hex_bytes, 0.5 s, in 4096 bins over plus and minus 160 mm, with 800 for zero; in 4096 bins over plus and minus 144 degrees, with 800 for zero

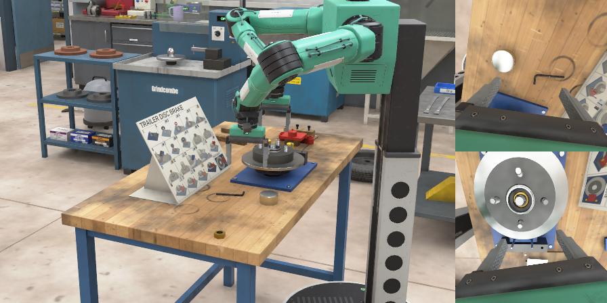R 173 640 2302, 0 100 1, -97 -1 22, 91. L 67 680 2015, 0 100 0, -97 0 23, 110. Base. Camera 806, 0 30 95, 100 0 0

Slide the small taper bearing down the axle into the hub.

50CC096A68018017AD6207F48007FC800800800009800800800
